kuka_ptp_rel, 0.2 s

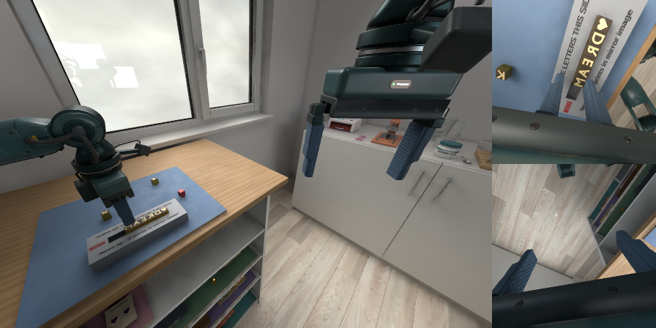R joints 147 36 -105 106 -42 98 -114, 326 -132 244, 0 0 -100, 0 100 0, 110. L joints 123 68 -108 118 -74 95 11, 378 297 74, 1 0 -100, -61 -79 -1, 28. Torso joints 293. Base. Camera 120 5 358, 88 5 -48, 6 -100 0

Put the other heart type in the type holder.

L: PTP_REL {A1 -1.58, A2 -3.53, A3 -0.28, A4 -8.00, A5 -0.51, A6 -0.40, A7 12.20}
